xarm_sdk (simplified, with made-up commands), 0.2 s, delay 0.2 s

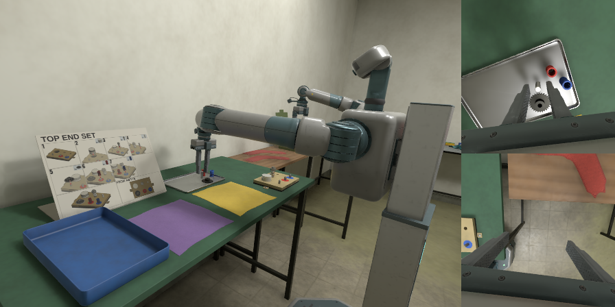R 589 -520 232, 0 0 -100, 0 -100 0, 128. L 758 148 45, 0 0 -100, -11 -99 0, 37. Base. Camera -190 1039 448, 63 -74 -23, -74 -66 8
right.set_servo_cartesian([589.5, -519.6, 231.8, -179.9, 0.1, 0.0])
right.set_gripper_position(850)
left.set_servo_cartesian([758.4, 148.2, 44.9, -179.7, -0.2, -6.2])
left.set_gripper_position(248)
base.move(0.0, 0.0, 0.0)

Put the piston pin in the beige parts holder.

right.set_servo_cartesian([589.3, -519.7, 231.8, -180.0, 0.0, 0.0])
left.set_servo_cartesian([757.2, 147.9, 35.7, -180.2, 0.1, -6.2])
left.set_gripper_position(2)
